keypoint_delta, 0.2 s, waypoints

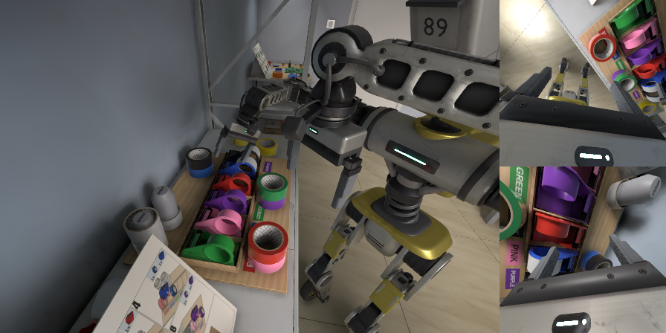R -62 428 641, -41 89 -20, -82 -46 -35, 95. L 118 262 315, 0 100 0, -50 0 87, 110. Base. Camera 605, 0 59 80, 100 -1 0

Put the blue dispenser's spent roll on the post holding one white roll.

R518502541515496467503500495 L500500500500500500500500500 B500500500
